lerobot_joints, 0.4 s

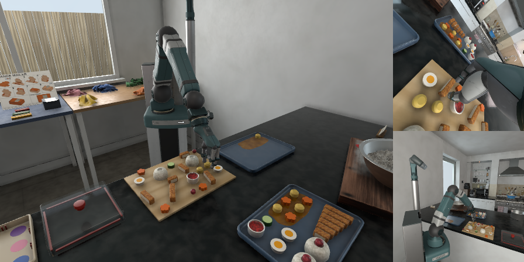R joints -21 25 107 10 -13, 601 213 74, 7 -12 -99, 86 52 0, 18, tips 15 23 125, 15 70 125, 7 43 74. Torso joints 640. Base. Camera 1297 139 523, -91 4 -42, 5 100 -1
{"j1.pos": -20.8, "j2.pos": 25.4, "j3.pos": 106.8, "j4.pos": 10.1, "j5.pos": -13.0, "grip.pos": 19, "thumb_x.pos": 14.9, "thumb_y.pos": 23.3, "thumb_z.pos": 124.8, "index_x.pos": 15.2, "index_y.pos": 69.8, "index_z.pos": 125.4, "middle_x.pos": 6.6, "middle_y.pos": 43.2, "middle_z.pos": 73.8, "t1.pos": 639.6, "forward.pos": 0.0, "left.pos": 0.0, "turn_left.pos": 0.0}

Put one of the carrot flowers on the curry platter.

{"j1.pos": -10.7, "j2.pos": 34.8, "j3.pos": 91.6, "j4.pos": 15.4, "j5.pos": -16.7, "grip.pos": 19, "thumb_x.pos": 14.5, "thumb_y.pos": 22.7, "thumb_z.pos": 124.8, "index_x.pos": 15.3, "index_y.pos": 70.1, "index_z.pos": 125.5, "middle_x.pos": 6.5, "middle_y.pos": 43.3, "middle_z.pos": 74.1, "t1.pos": 639.5, "forward.pos": 0.1, "left.pos": 0.0, "turn_left.pos": 0.0}
